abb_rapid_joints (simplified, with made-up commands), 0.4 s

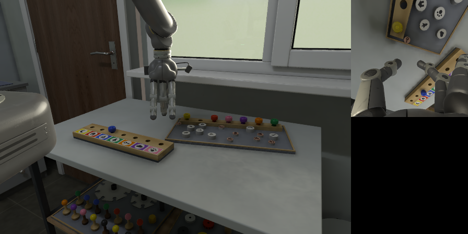R joints 2 46 -9 90 -5 53 135, 659 -87 86, -1 0 -100, -96 -29 1, 40, tips 0 -33 176, 30 121 160, 0 30 178, -30 121 160. Torso joints 768. Base. Camera -116 -360 351, 90 27 -35, 28 -96 -2
MoveAbsJ [1.9,46.0,-9.1,90.1,-4.6,52.7,134.6], v10, fine, tool0;
g_MoveTo 39.6;
Set_thumb [0.0,-32.7,175.8];
Set_index [30.3,121.3,160.1];
Set_middle [0.0,30.2,178.2];
Set_ring [-30.3,121.3,160.1];
Set_torso [767.8];
Set_base [0.0,0.0,0.0];

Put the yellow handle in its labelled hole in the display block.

MoveAbsJ [7.2,54.3,-9.8,74.6,-6.3,60.8,127.9], v300, fine, tool0;
g_MoveTo 39.7;
Set_thumb [0.0,-33.0,175.8];
Set_index [30.3,124.9,156.5];
Set_middle [0.0,30.9,178.1];
Set_ring [-30.3,124.9,156.5];
Set_base [-0.1,0.0,0.0];
